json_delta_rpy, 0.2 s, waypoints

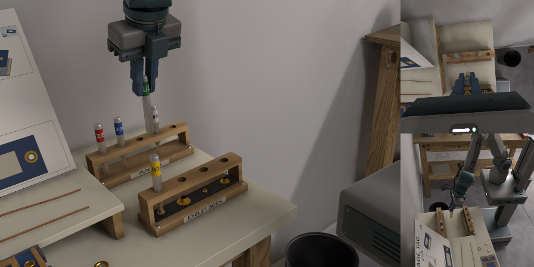R 475 374 195, 28 2 -96, 7 -100 0, 14. Camera -175 662 448, 76 -47 -45, -55 -83 -6

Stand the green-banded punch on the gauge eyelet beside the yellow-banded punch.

{"arm": {"position": {"x": -52.1, "y": 4.0, "z": -2.9}, "rotation": {"roll": 0.0, "pitch": 0.2, "yaw": 0.0}, "grip": 0.00}}
